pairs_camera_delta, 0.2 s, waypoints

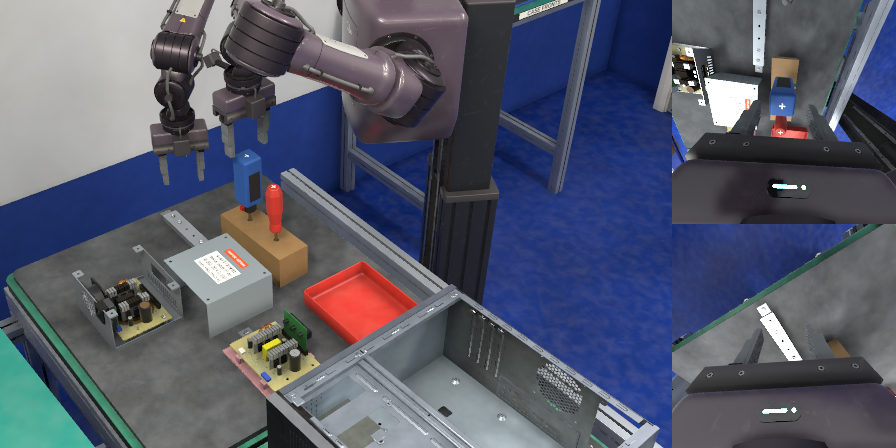R -317 -100 1900, -2 79 61, 97 -14 21, 61. L -169 -152 1728, -2 79 61, 75 -39 53, 66. Base. Camera 1183, 2 -79 -61

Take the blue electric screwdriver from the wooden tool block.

R: position x=+0 y=+0 z=+0 rotation rx=+0.1 ry=+0.0 rz=+0.0 | L: position x=+0 y=+13 z=+8 rotation rx=+0.2 ry=+0.0 rz=+0.0 | base forward=+0 left=+0 turn_left=+0.0
